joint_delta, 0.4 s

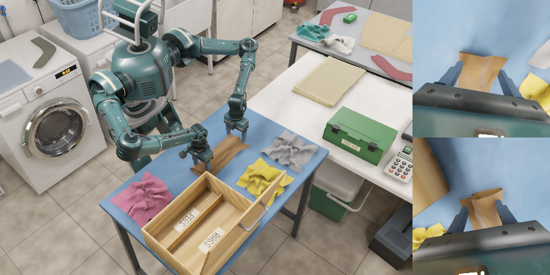R joints 87 25 -108 103 82 -71 -10, 417 -68 849, 2 1 -100, -100 2 -2, 62. L joints 84 45 -105 109 78 -72 -24, 419 176 849, 3 -1 -100, 100 -1 3, 80. Torso joints 398. Base. Camera 1140 -798 2084, -48 51 -72, 75 66 -4

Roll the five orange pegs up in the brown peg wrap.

R483455517394537490434466 L489452512416531497458488 B500500500
